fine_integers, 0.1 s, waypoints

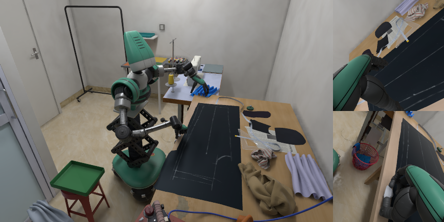R 446 -170 811, 1 1 -100, 16 99 1, 13, tips 18 27 106, 17 66 108, 6 44 65, -10 42 58, -22 41 53. L 521 91 1054, 0 0 -100, -100 0 0, 96, tips 15 12 123, 21 -106 124, 4 -106 125, -13 -107 122, -28 -104 102. Base. Camera 761 -1326 1731, -29 81 -51, 94 33 -1
44619,-17033,81144,2497,31237,140,1324,1751,2699,10621,1733,6602,10785,628,4445,6549,-963,4160,5830,-2165,4050,5313,52148,9113,105442,22218,-22204,-3,9600,1510,1199,12309,2107,-10567,12423,400,-10621,12529,-1251,-10688,12155,-2812,-10441,10220,0,0,0

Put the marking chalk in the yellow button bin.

44603,-17041,82211,2571,31235,136,1054,1692,2747,10581,1778,6294,10646,629,4423,6671,-963,4173,6057,-2153,4049,5381,52147,9111,105424,22217,-22205,-2,9600,1510,1199,12309,2107,-10567,12423,400,-10621,12529,-1251,-10688,12155,-2812,-10441,10220,1,-1,0
